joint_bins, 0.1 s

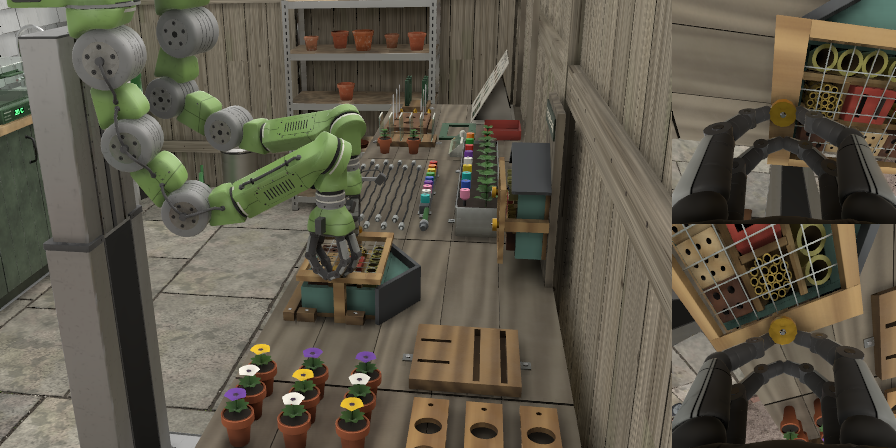R joints -8 8 15 94 109 160 136, 488 -143 125, 0 -1 -100, 95 -31 0, 17, tips 16 -16 146, 18 17 145, -18 5 141, -18 -6 141. L joints -11 -22 75 49 134 128 -119, 473 117 125, 0 0 -100, 10 -100 -1, 21, tips 19 17 146, 18 -20 147, -18 -6 141, -18 5 141. Torso joints 842. Base. Camera 789 -1543 771, -19 92 -35, 98 19 -3

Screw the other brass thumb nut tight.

128 128 128 128 128 128 128 3 128 128 128 128 128 128 128 128 128 128 128 128 128 128 128 128 128 128 128 13 128 128 128 128 128 128 128 128 128 128 128 128 128 128 128 128
